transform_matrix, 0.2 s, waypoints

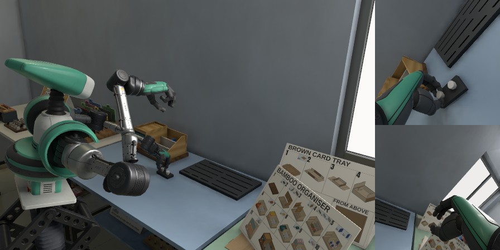R 399 -268 1255, 50 0 -87, 87 1 50, 18, tips 15 30 124, 24 63 125, 7 63 125, -10 41 66, -21 39 59. L 570 116 792, 0 26 -97, -98 -21 -6, 10, tips 15 -34 124, 24 -62 125, 5 -57 124, -10 -42 56, -22 -42 51. Base. Camera -159 -1327 1605, 49 80 -33, 85 -52 1
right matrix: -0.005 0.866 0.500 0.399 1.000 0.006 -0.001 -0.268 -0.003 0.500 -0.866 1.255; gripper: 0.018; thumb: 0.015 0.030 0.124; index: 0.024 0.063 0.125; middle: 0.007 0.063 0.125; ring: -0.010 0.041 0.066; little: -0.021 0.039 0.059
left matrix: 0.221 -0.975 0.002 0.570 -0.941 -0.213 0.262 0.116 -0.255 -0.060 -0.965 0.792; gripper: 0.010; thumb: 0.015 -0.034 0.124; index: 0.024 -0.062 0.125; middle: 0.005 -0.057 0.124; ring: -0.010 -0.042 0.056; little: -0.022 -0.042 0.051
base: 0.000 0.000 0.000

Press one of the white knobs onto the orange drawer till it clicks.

right thumb: 0.015 0.031 0.124
left matrix: 0.221 -0.975 0.002 0.570 -0.941 -0.213 0.262 0.116 -0.255 -0.060 -0.965 0.793; gripper: 0.000; thumb: 0.016 -0.049 0.119; index: 0.022 -0.053 0.122; middle: 0.005 -0.052 0.122; ring: -0.011 -0.043 0.056; little: -0.021 -0.041 0.052
